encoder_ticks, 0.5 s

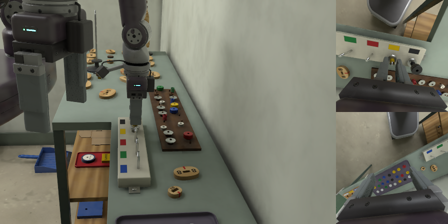R joints 5 -3 15 116 0 52 -5, 353 -216 264, 0 0 -100, 0 100 0, 94. L joints 3 20 28 122 1 10 15, 336 205 66, 0 0 -100, -33 94 0, 23. Torso joints 679. Base. Camera 572 -602 442, -17 91 -39, 98 20 5
2108,2017,2217,3370,2048,2636,1988,94,2087,2277,2369,3435,2058,2161,2218,23,679,0,0,2048

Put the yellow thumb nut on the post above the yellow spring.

2107,2018,2217,3370,2048,2637,1989,94,2169,2233,2322,3430,2053,2256,2033,38,679,0,0,2048
